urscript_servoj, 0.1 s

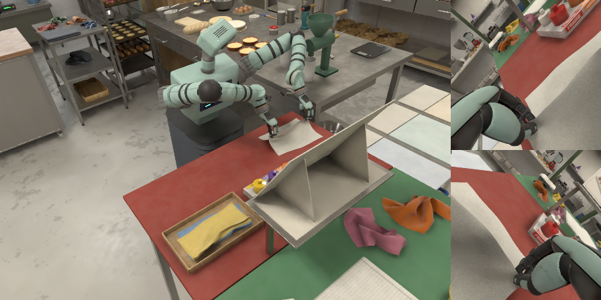R joints 130 24 -98 109 -134 89 -89, 447 89 899, 0 0 -100, 100 0 0, 0, tips 13 34 104, 18 45 105, 3 47 104. L joints -39 117 49 132 81 -59 86, 455 302 899, -1 0 -100, -100 1 1, 0, tips 14 -36 102, 17 -48 105, 3 -45 105. Torso joints 152. Base. Camera 1377 -781 1828, -66 43 -62, 59 80 -7
servoj([2.2687, 0.4206, -1.7052, 1.8982, -2.3346, 1.5618, -1.5520]) # right
rq_move(255) # right
set_thumb([0.013, 0.034, 0.104]) # right
set_index([0.018, 0.045, 0.105]) # right
set_middle([0.003, 0.047, 0.104]) # right
servoj([-0.6880, 2.0483, 0.8553, 2.2955, 1.4136, -1.0314, 1.4935]) # left
rq_move(255) # left
set_thumb([0.014, -0.036, 0.102]) # left
set_index([0.017, -0.048, 0.105]) # left
set_middle([0.003, -0.045, 0.105]) # left
set_torso([0.152])
set_base([0.000, 0.000, 0.0000])

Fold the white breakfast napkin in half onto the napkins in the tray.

servoj([2.2967, 0.4391, -1.6863, 1.9014, -2.3013, 1.5724, -1.5777]) # right
set_thumb([0.014, 0.042, 0.101]) # right
set_index([0.018, 0.039, 0.103]) # right
set_middle([0.003, 0.044, 0.103]) # right
servoj([-0.6438, 2.0104, 0.8756, 2.3086, 1.4839, -1.0830, 1.4613]) # left
set_thumb([0.014, -0.041, 0.101]) # left
set_index([0.017, -0.044, 0.103]) # left
set_middle([0.003, -0.043, 0.104]) # left
set_base([0.000, 0.000, 0.0001])
